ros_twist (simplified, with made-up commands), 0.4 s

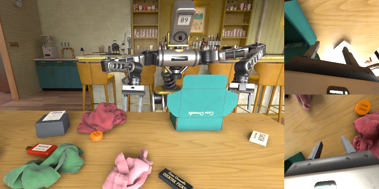R 485 -328 116, 32 -7 -94, -27 -96 -3, 62. L 474 224 116, 32 -12 -94, 42 91 3, 76. Base. Camera 1191 -316 402, -96 5 -28, 5 100 0

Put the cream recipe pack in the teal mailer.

right_twist: {linear: {x: 0.061, y: -0.268, z: 0.000}, angular: {x: 0.05, y: 0.22, z: -0.30}}
right_gripper: {position: 0.073}
left_twist: {linear: {x: 0.181, y: 0.095, z: -0.022}, angular: {x: 0.08, y: 0.21, z: -0.59}}
left_gripper: {position: 0.076}
cmd_vel: {linear: {x: 0.000, y: 0.000}, angular: {z: 0.000}}
